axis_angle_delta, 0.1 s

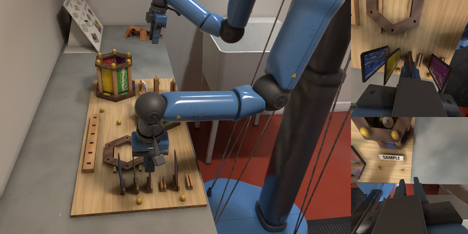R 425 -407 222, 14 -8 -99, 25 -96 11, 23. L 484 242 98, 1 -14 -99, -100 0 -1, 6. Base. Camera 521 884 726, -13 -81 -58, -99 13 4

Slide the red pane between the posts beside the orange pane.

right position: 0.0 0.0 0.0
left position: 0.0 0.0 3.0; rotation: -0.31 0.93 -0.18 0.1; gripper: 0.0
base: 0.0 0.0 0.0
